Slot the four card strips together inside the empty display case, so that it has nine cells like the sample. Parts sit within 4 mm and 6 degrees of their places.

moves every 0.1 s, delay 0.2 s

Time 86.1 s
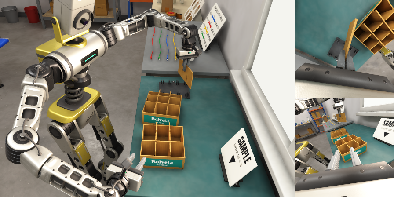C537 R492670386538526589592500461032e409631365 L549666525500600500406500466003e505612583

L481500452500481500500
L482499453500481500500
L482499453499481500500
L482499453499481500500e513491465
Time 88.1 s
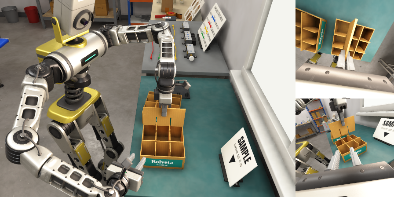C537 R492670386538526589592500461032e409631365 L517668440500600500495500400003e515606512

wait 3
L500505500
L500510500
L500514500
L501515500500500499500
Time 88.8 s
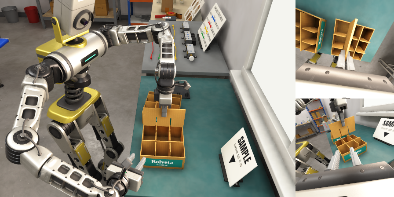C537 R492670386538526589592500461032e409631365 L517669440500600500495500400003e516606512

L500515500e500503499
L500513500
L500511500
L500510500
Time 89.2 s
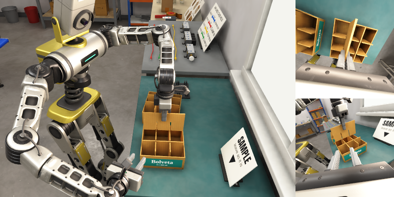C537 R492670386538526589592500461032e409631365 L517676441500600500495500400003e516609511

L500509500
L500510500
L500514500
L500518500
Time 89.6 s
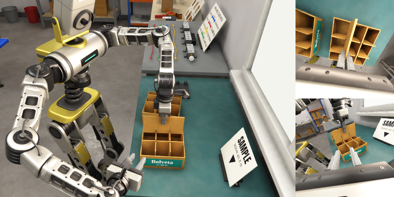C537 R492670386538526589592500461032e409631365 L517680441500600500495500400003e516611511

L500522500
L500526500
L501527500
L500526500
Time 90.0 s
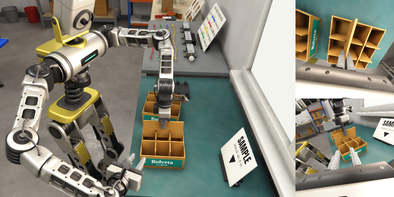C537 R492670386538526589592500461032e409631365 L517687440500600500495500400003e516615510

L500521500
L500517500
L500511500
L500506500
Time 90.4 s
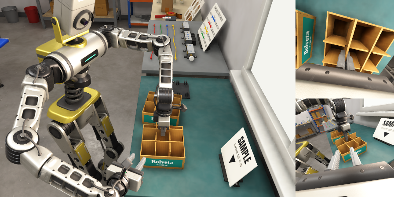C537 R492670386538526589592500461032e409631365 L517698440500600500495500400003e516621509

L500503500
hold
hold
L500502501500500500529
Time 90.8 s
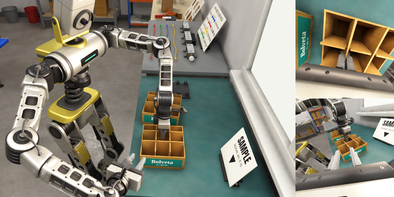C537 R492670386538526589592500461032e409631365 L517701440500600500495500400003e516622509

hold
hold
hold
L500496500
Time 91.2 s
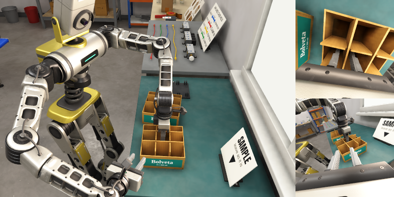C537 R492670386538526589592500461032e409631365 L517702441500600500495500400032e516623509

L500490500
L500480500
L500470500
L499463503
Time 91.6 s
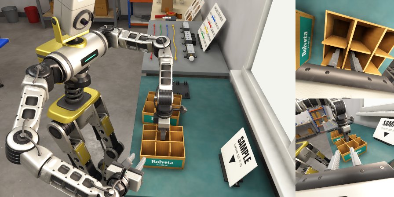C537 R492670386538525589592500461032e409631365 L517697441500600500495500400032e516620509

L498459508
L496460517
L493463527
L492468533
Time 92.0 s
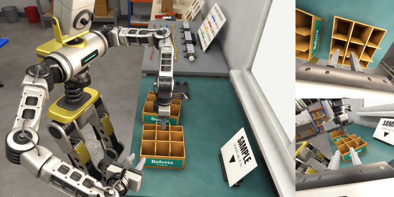C537 R492670386538525589592500461032e409631365 L516680444501600500495500400032e517611515

L493471532
L494477526
L496482516e499487516
L498488508
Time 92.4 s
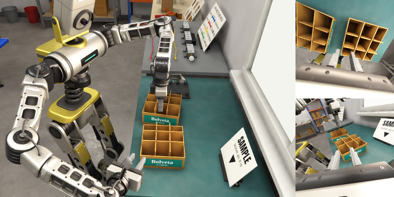C537 R492670386538525589592500461032e409631365 L513668457501600499495499400032e519603529

L499494503
hold
hold
hold
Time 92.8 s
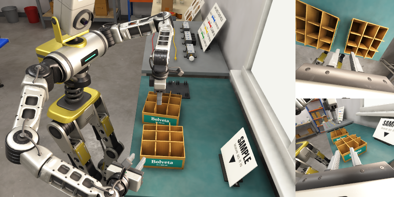C537 R492670386538525589592500461032e409631365 L512664460500600500495500400032e518600531

L500500500
hold
hold
hold
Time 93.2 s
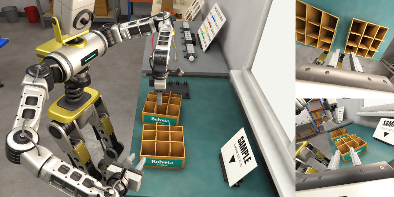C537 R492670386538526589592500461032e409631365 L512664460500600500495500400032e518600531

hold
hold
hold
hold
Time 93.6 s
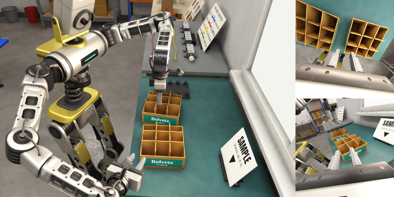C537 R492670386538526589592500461032e409631365 L512664460500600500495500400032e518600531

done
